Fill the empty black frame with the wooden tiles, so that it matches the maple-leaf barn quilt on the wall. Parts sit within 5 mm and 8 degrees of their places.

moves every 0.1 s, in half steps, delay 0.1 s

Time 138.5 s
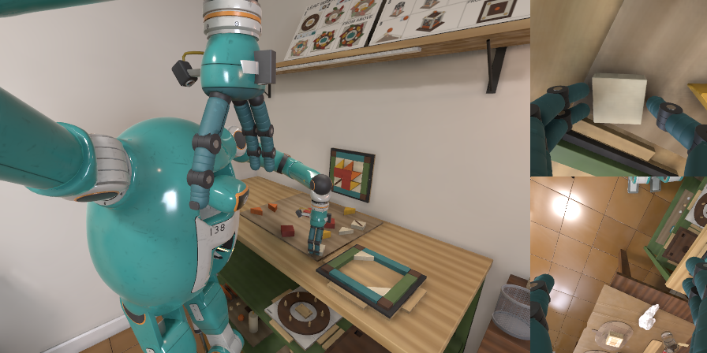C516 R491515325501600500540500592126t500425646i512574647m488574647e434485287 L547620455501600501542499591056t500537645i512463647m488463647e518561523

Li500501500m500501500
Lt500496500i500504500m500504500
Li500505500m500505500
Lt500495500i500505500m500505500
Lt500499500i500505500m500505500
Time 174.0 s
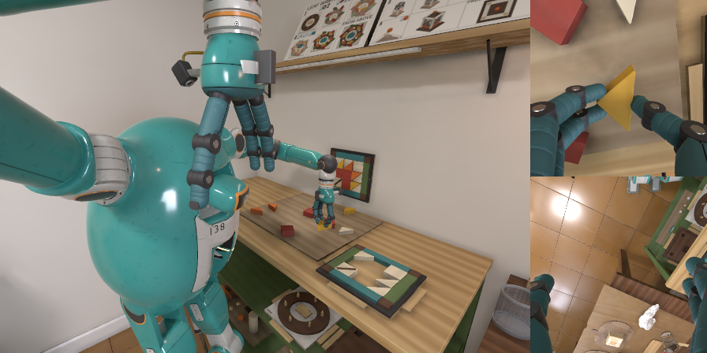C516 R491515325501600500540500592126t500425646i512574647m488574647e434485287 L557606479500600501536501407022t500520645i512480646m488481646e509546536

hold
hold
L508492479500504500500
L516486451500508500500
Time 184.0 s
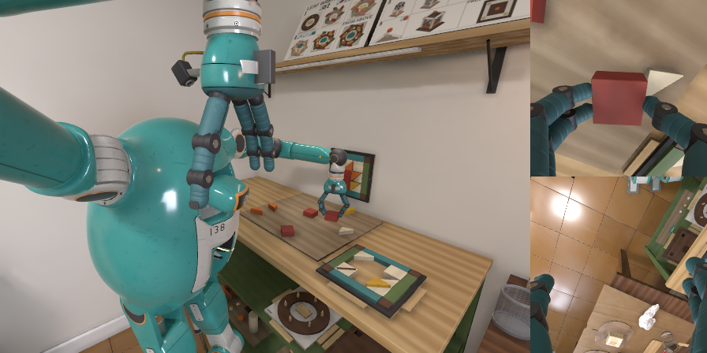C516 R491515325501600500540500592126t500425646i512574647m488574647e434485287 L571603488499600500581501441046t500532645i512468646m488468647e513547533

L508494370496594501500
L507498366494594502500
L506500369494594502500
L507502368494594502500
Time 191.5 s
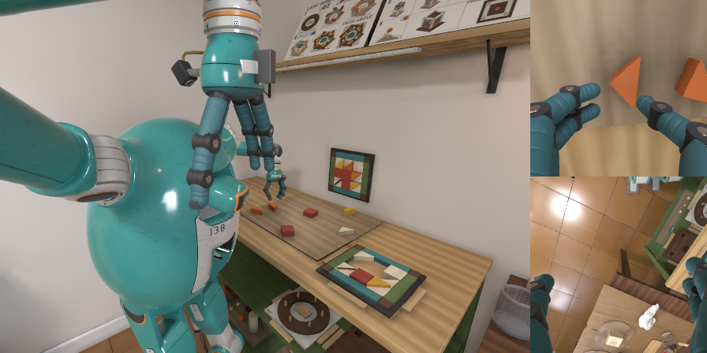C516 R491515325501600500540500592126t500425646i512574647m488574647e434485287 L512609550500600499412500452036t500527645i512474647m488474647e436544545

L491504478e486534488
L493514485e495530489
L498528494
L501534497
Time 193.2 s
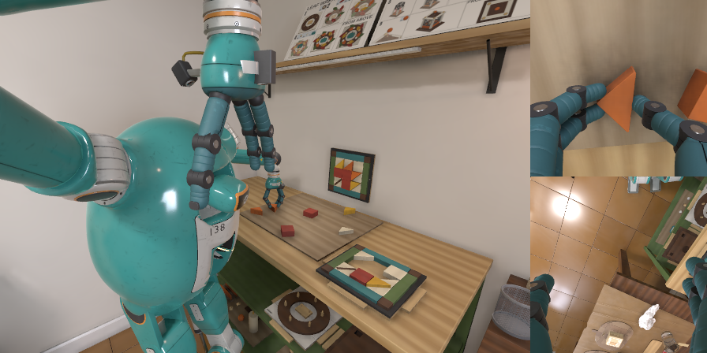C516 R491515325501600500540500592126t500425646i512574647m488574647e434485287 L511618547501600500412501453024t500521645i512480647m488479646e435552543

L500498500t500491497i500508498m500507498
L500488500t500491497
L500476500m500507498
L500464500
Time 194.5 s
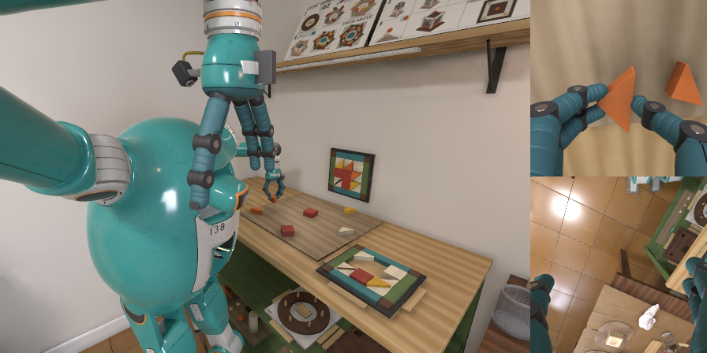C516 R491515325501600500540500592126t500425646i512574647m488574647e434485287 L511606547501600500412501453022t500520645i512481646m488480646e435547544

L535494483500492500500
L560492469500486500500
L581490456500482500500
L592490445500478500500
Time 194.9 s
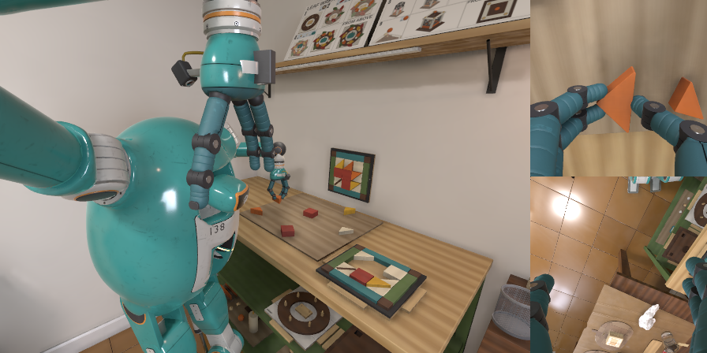C516 R491515325501600500540500592126t500425646i512574647m488574647e434485287 L520605541501600500416501446022t500520645i512481646m488480646e447549547

L595492435500478500500e607512509
L595494427500478500500e609512502
Re500502500 L592496424500478500500e611506495
L592498417500476500500e613504486
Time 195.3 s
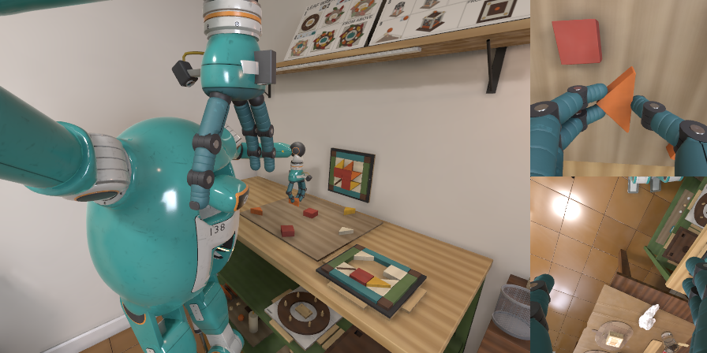C516 R492515325501600500540500592126t500425646i512574647m488574647e434485287 L539603529501600501425501434022t500520645i512481646m488480646e466550548

L591500409499476498500
L587500402499478498500
L581502397500478500500
L579500390499478498500
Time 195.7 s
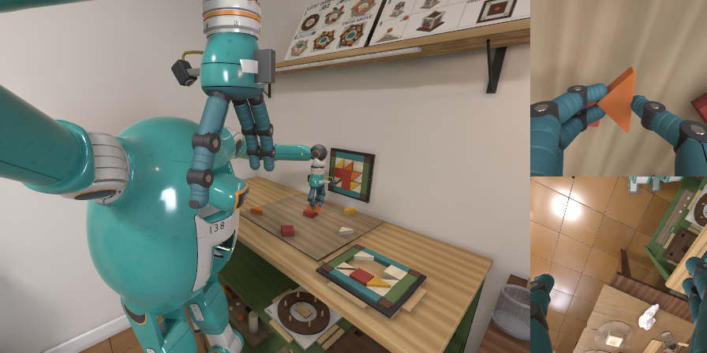C516 R491515325500600500540500592126t500425646i512574647m488574647e433485287 L560603507501600501440502420022t500520645i512481646m488480646e498551541

L575500385499478498500e604538430
L569502378499478498500e602528423
L563502372499478498500e596520416
L561496370499478498500e588508412
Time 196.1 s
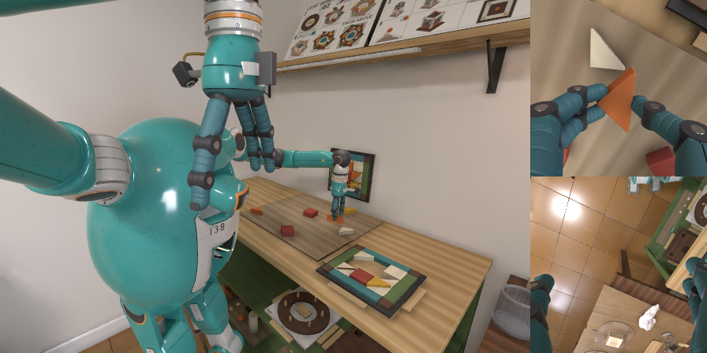C516 R492515325500600500540500592126t500425646i512574647m488574647e434485287 L576604481501600502455502411022t500520645i512481646m488480646e520557523

L551504367499478498500e581510404
L546504364499478498500e569518393
L537506363499478498500e558522384
L530508359499478498500e549518380
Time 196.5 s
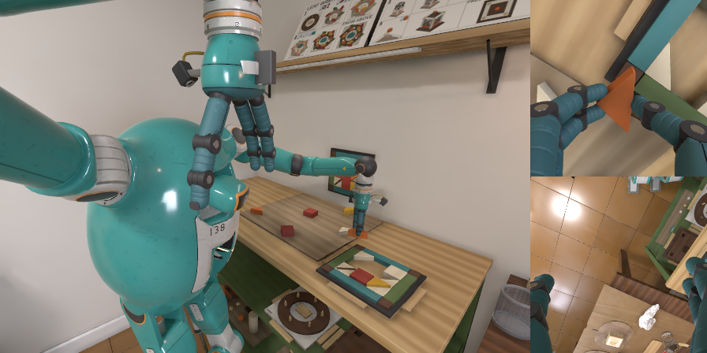C516 R491515325501600500540500592126t500425646i512574647m488574647e434485287 L586605456501600502469502405022t500520645i512481646m488480646e533559506

L522512361499478498500e538512379
L515512378499482498500e526506394
L509508401499486496500e515500412
L502510432499490498500
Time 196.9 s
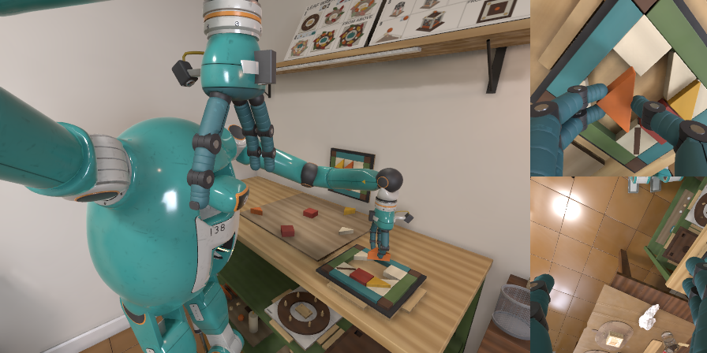C516 R491515325501600500540500592126t500425646i512574647m488574647e434485287 L591607427502600502485502401022t500520645i512481646m488480646e542562480

L502506458499492498500
L500504481
hold
hold
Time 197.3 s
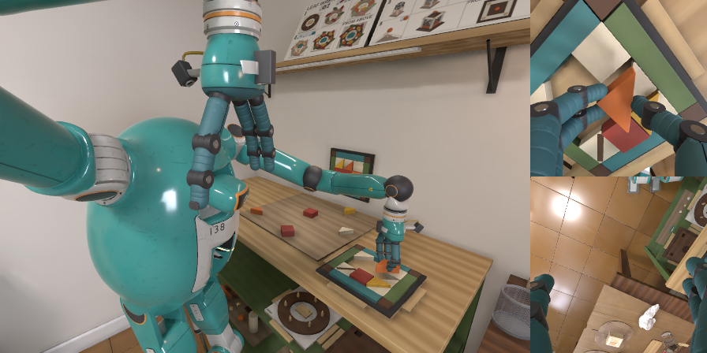C516 R491515325500600500540500592126t500425646i512574647m488574647e434485287 L592609416502600502491502400022t500520645i512481646m488480646e543562470

L500500500
L500502500
L501508502
L499516504499500503500
L499522504
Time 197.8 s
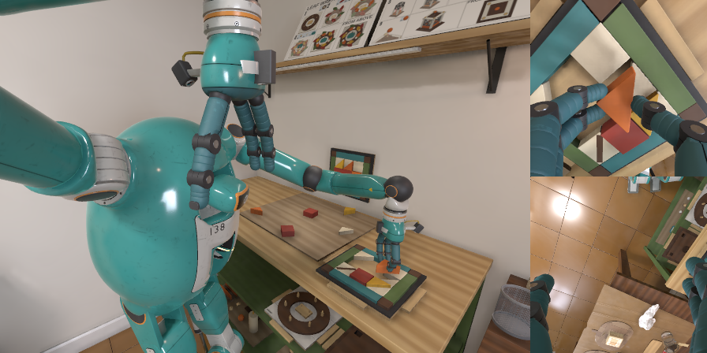C516 R491515325501600500540500592126t500425646i512574647m488574647e434485287 L592609416503600501491502400022t500520645i512481646m488480646e542562471

L500526500
L500524500
L500518500
L503510497
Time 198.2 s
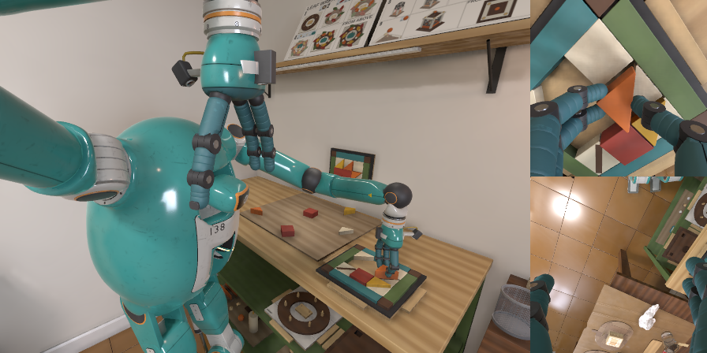C516 R491515325501600500540500592126t500425646i512574647m488574647e434485287 L592615417501600501491501400022t500520645i512481646m488480646e542564471

L505504494
L505502496
L502504499t500493498i500505498m500505499
L500504500t500498499i500502499m500502499
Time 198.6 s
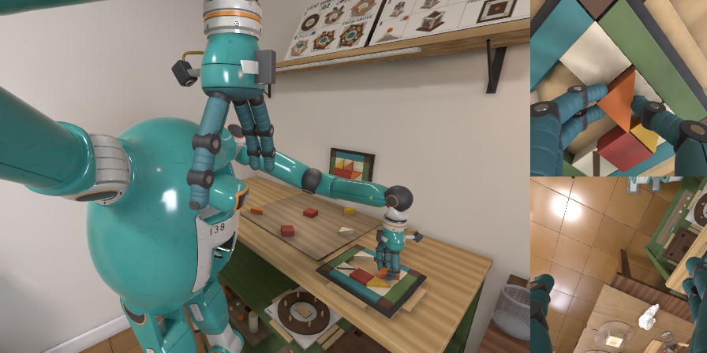C516 R491515325501600500540500592126t500425646i512574647m488574647e434485287 L593616416502600501491501400022t500520645i512481646m488480646e541564469

Lt500501500i500499500m500499500
Lt500502500i500498500m500498500
Lt500503500i500497500m500496500
Lt500503500i500497500
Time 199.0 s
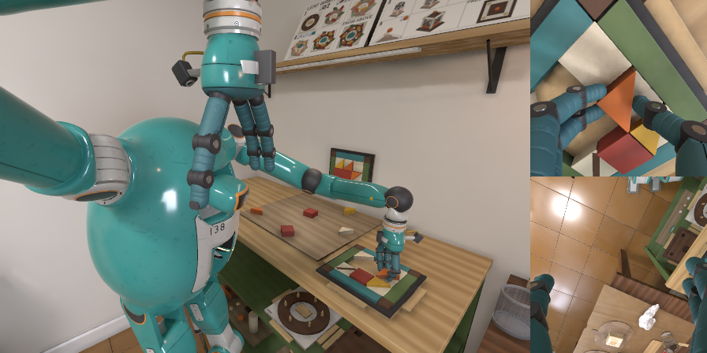C516 R491515325501600500540500592126t500425646i512574647m488574647e434485287 L593617416502600501491501400026t500522645i512479647m488478646e541564469

hold
Li500498500m500499500
Lt500501500i500498500
hold
Lt500501500
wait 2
L500490500
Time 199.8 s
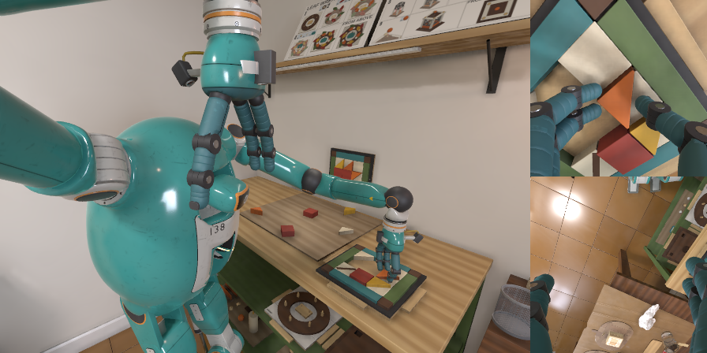C516 R491515325501600500540500592126t500425646i512574647m488574647e434485287 L593617416502600501491501400033t500525645i512475647m488475646e541564469

L500480500
L500470500
L499466504t500502500i500499500m500499500
L498470521500498500500
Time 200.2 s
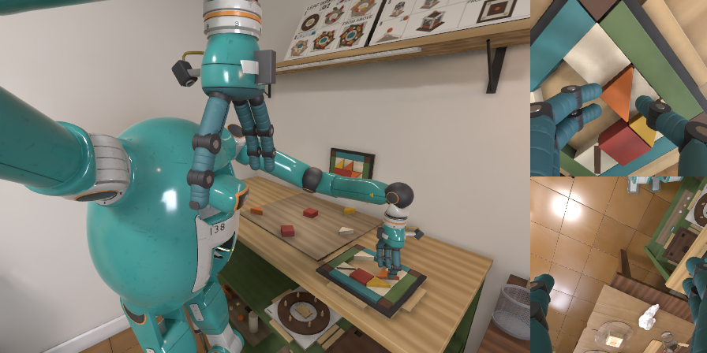C516 R491515325501600500540500592126t500425646i512574647m488574647e434485287 L593612416502600501491501400033t500526645i512475647m488475646e543562470

L495480544501494502500t500501500
L490484576499490503500i500499500
L485484601499488503500e484494599
L482488617499486503500
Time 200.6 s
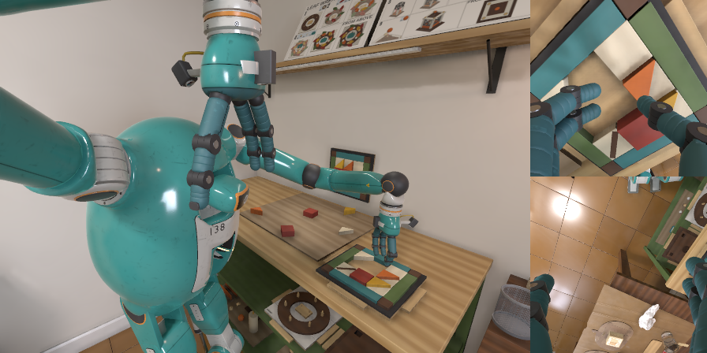C516 R492515325501600500540500592126t500425646i512574647m488574647e434485287 L591607429501600500497501400035t500527645i512474647m488475646e541561485

L481494621499486503500
L481498621499484503500
L481502623501484502500
L481506623501484502500
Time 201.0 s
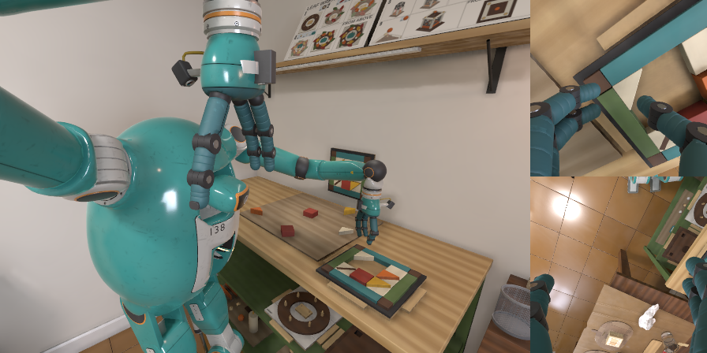C516 R491515325501600500540500592126t500425646i512574647m488574647e434485287 L587605452500600500507500400035t500527645i512474647m488474646e535559503

L482508619500486500500e445486580
L483512601500488500500
L486516584500490500500
L491514559501492502500
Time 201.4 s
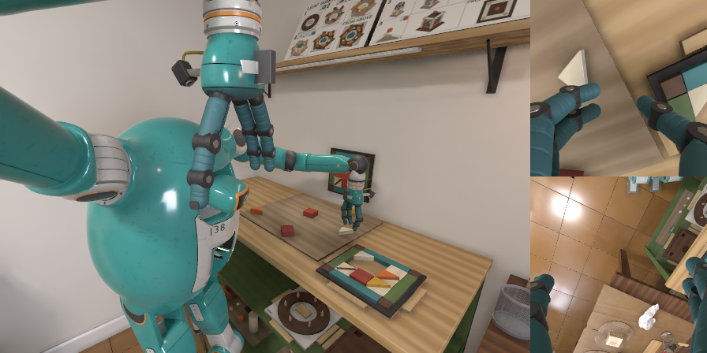C516 R491515325501600500540500592126t500425646i512574647m488574647e434485287 L583607477500600500517500401035t500527645i512474647m488474646e523556521

L495510537
L496506516500498500500
L499502504
hold
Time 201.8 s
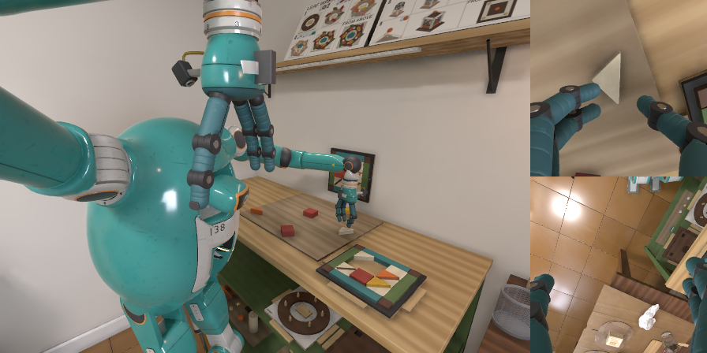C516 R491515325501600500540500592126t500425646i512574647m488574647e434485287 L581609486500600500521500402035t500527645i512474647m488474646e519554526

hold
L505506511502498499500
L509512522
L507522517502500499500
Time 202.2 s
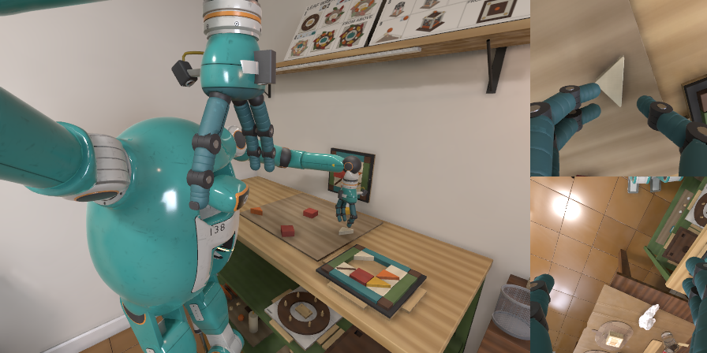C516 R491515325501600500540500592126t500425646i512574647m488574647e434485287 L582610488500600501522501402035t500527645i512474647m488474646e519554526

L502528506
L500534500
L500534500
L500526500t500496499i500503499m500502499
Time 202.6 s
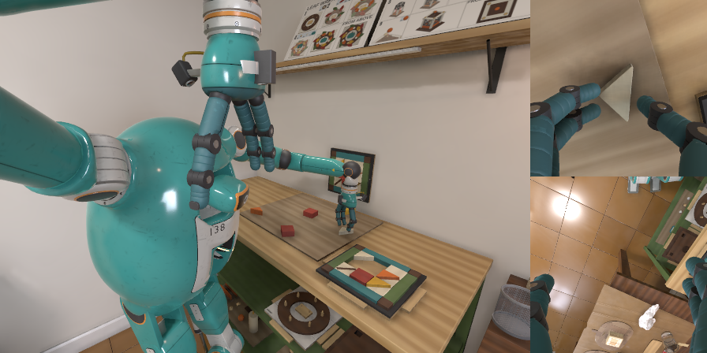C516 R491515325501600500540500592126t500425646i512574647m488574647e434485287 L583617489500600501521501402035t500527645i512474647m488474646e518557525

L500516500t500498500i500502500m500502500
L500508500t500497500i500503500m500502500
Lt500494498i500505499m500505499
Lt500501500i500500501m500500501
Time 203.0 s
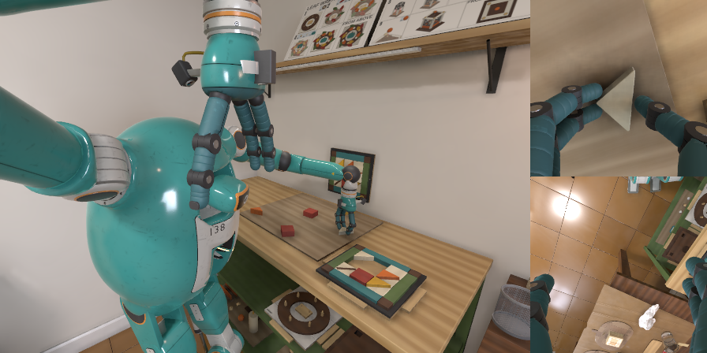C516 R491515325501600500540500592126t500425646i512574647m488574647e434485287 L583620489500600501521501402029t500523645i512477646m488477646e518558525

Lt500497501i500503501m500503501
Lt500503501i500504500m500503501
Li500506500m500505500
Li500506500m500506500
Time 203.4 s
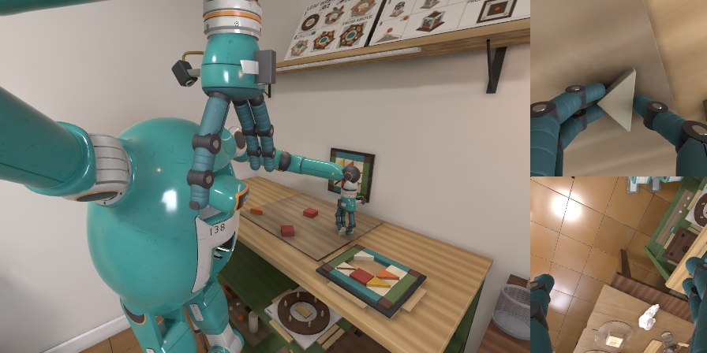C516 R491515325501600500540500592126t500425646i512574647m488574647e434485287 L583620489500600501521501402027t500523645i512480647m488479647e518558525

Li500505500m500506500
Li500506500m500505500
Lt500498499i500502499m500501499
Lt500493498i500504498m500503498
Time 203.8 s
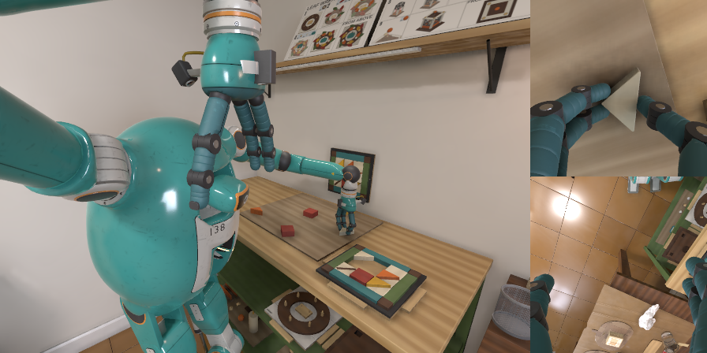C516 R491515325501600500540500592126t500425646i512574647m488574647e434485287 L583620489500600501521501402025t500526645i512484647m488484647e518558525

Lt500489497i500506497m500505497
Lt500489497i500507497m500506498
L500498500
L500488500m500506498
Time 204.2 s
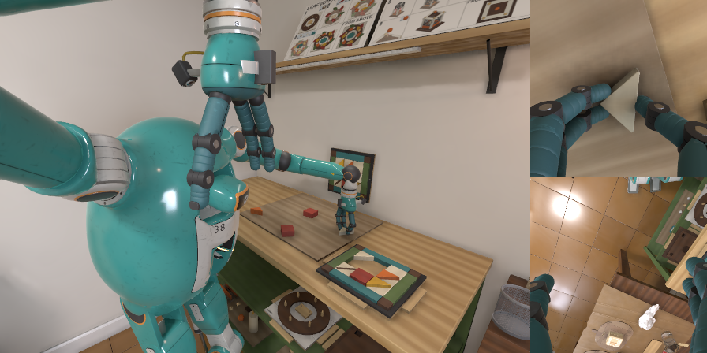C516 R491515325501600500540500592126t500425646i512574647m488574647e434485287 L583620489500600501521501402022t500524645i512484647m488484646e518558525

L500476500m500507498
L502464499
L500458500
L500460500e501488504
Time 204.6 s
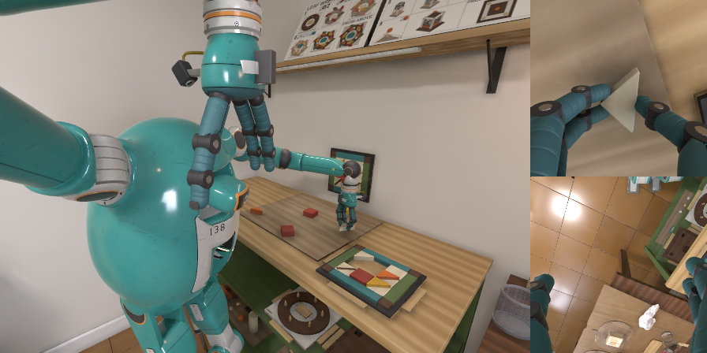C516 R491515325501600500540500592126t500425646i512574647m488574647e434485287 L583612489501600501521501402022t500524645i512484646m488484646e518554526

L500470500
L500484500
hold
hold
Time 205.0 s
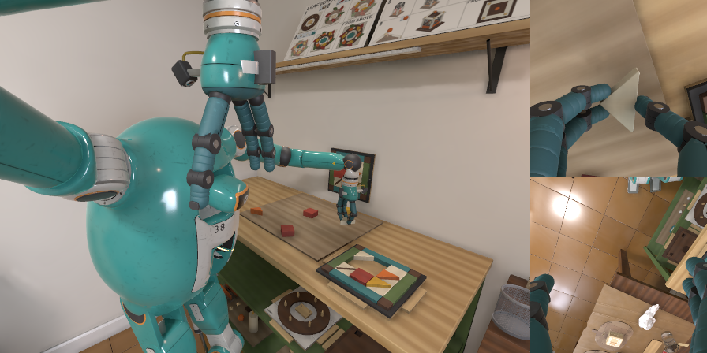C516 R491515325501600500540500592126t500425646i512574647m488574647e434485287 L583608489500600501521501402022t500524645i512484646m488484646e519553527

hold
L504494478504504499500
L509490453508508498500
L514488423512512498500
L519488398516516499500
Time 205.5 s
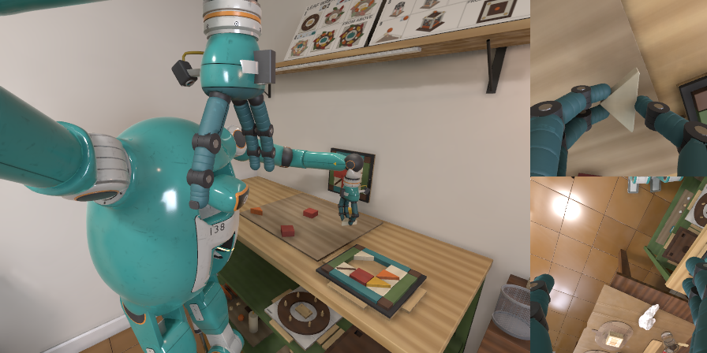C516 R491515325501600500540500592126t500425646i512574647m488574647e434485287 L584607485501600504519503402022t500524645i512484646m488484646e522554524

L522492382520520498500e570506409
L522500380521520500500e572488400
L522504380521520500500e566484390
L522504382521520500500e558478384
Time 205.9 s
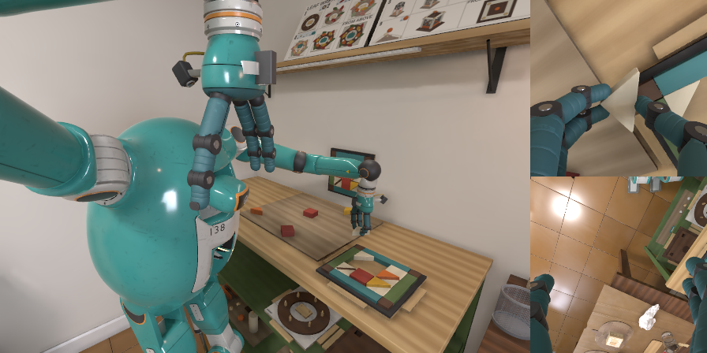C516 R492515325500600500540500592126t500425646i512574647m488574647e434485287 L588606461503598518505518402022t500524645i512484646m488484646e536554504

L519510398517518501500e542484391
L515514418513514500500
L510514445510508499500
L506512465506506500500
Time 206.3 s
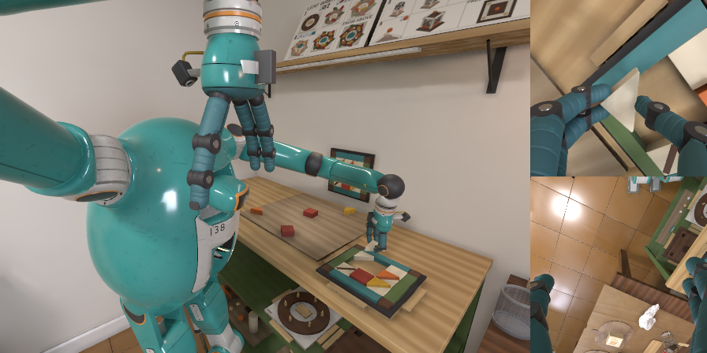C516 R491515325501600500540500592126t500425646i512574647m488574647e434485287 L593608439505595530493530405022t500524645i512484646m488484646e546551480

L503504482
hold
hold
L496518501
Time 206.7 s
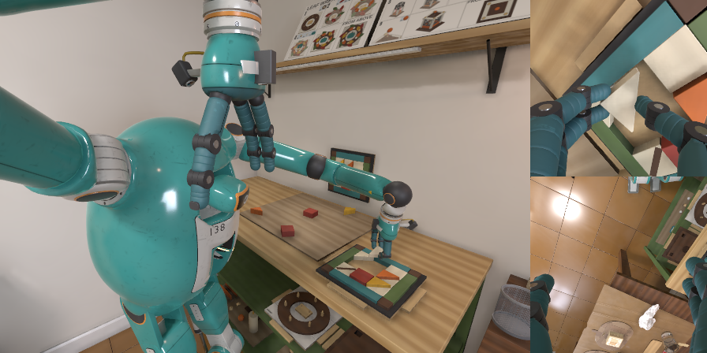C516 R491515325501600500540500592126t500425646i512574647m488574647e434485287 L593609434506594533490533406022t500524645i512484646m488484646e546551474

L496534499
L497534499
L500524500
L500518500
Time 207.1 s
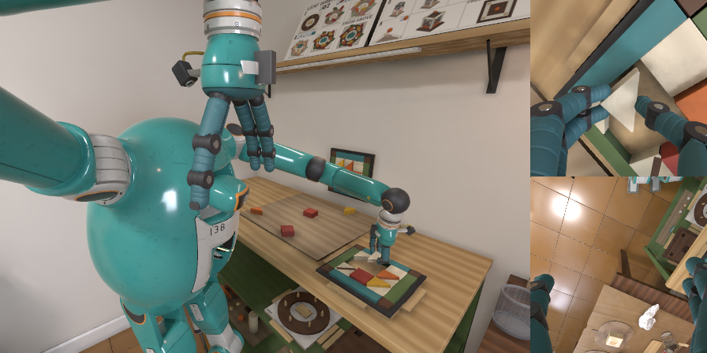C516 R492515325501600500540500592126t500425646i512574647m488574647e434485287 L593615434506594533490533406022t500524645i512484646m488484646e545554474

L500514500
L502508499
L506504500
L506504498
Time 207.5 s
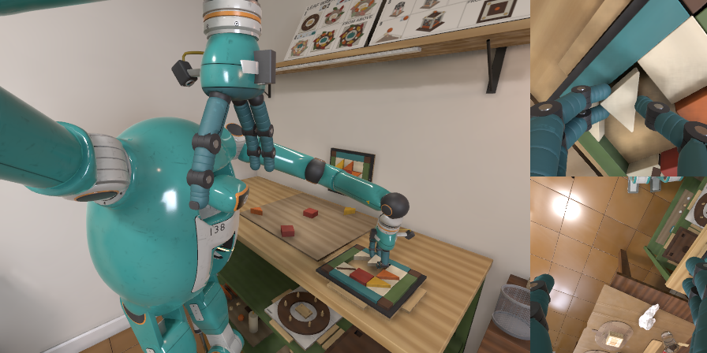C516 R491515325501600500540500592126t500425646i512574647m488574647e434485287 L593618434506594533490533406022t500524645i512484646m488484646e545555473

L502506499t500493498i500505498m500505498
Lt500498500i500502500m500502500
Lt500501500i500499500m500499500
Lt500502500i500498500m500498500
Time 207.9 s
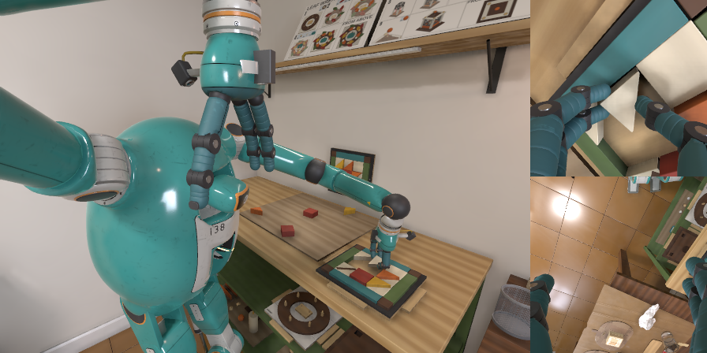C516 R491515325501600500540500592126t500425646i512574647m488574647e434485287 L594618434506594533490533406023t500524645i512484646m488484646e545555472

Lt500503500i500496500m500496500
hold
hold
Lt500502500i500497501
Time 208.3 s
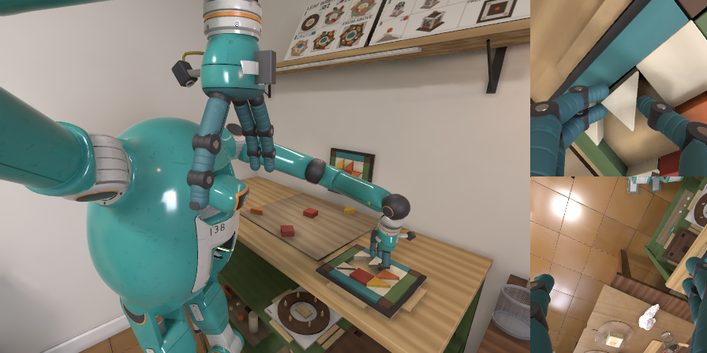C516 R491515325501600500540500592126t500425646i512574647m488574647e434485287 L594619434506594533490533406029t500527645i512482646m488481647e545555472

hold
L501500502
L500500506t500501499
Lt500500499
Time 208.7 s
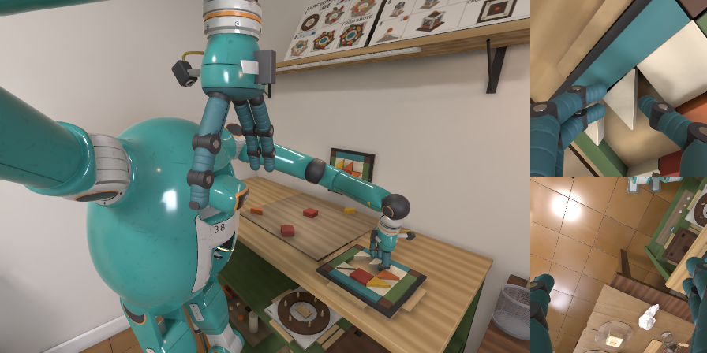C516 R491515325501600500540500592126t500425646i512574647m488574647e434485287 L594619434506594533490533406032t500529645i512480647m488480647e545555473

L501500502t500497500i500499500
Lt500496500
Lt500496500
hold
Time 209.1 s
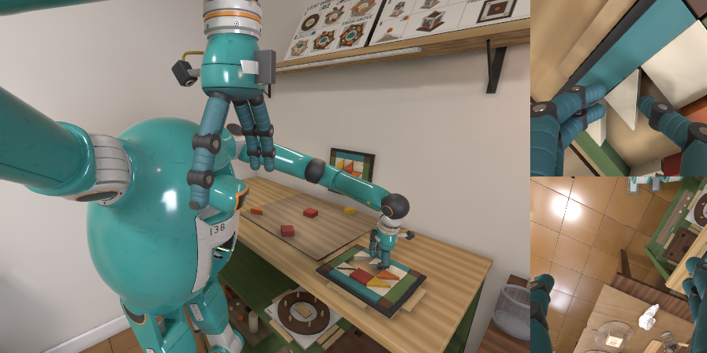C516 R491515325501600500540500592126t500425646i512574647m488574647e434485287 L594619435506594533490533406030t500527645i512479647m488480647e545555473

Li500501500
hold
hold
L499494498i500497500m500497500
L501484496i500496500m500496500
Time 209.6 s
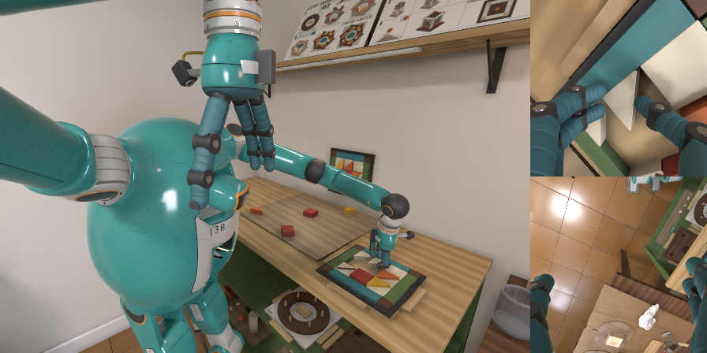C516 R491515325501600500540500592126t500425646i512574647m488574647e434485287 L594619435506594533490533406028t500525645i512480647m488480647e545555473

L501462496t500500501
L500450500502498499500t500498501i500505500m500505500
L503460516500486494500t500491501i500505500m500505500
L504484532498470486500t500495500i500505500m500505500
